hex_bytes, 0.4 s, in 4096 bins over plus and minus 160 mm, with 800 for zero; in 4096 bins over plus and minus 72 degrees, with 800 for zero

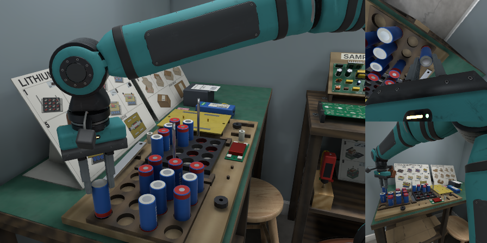R -161 315 461, 0 100 0, -90 0 -44, 31. Camera 1217, 0 38 92, 100 1 0

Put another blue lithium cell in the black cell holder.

7256A9515800800800C63
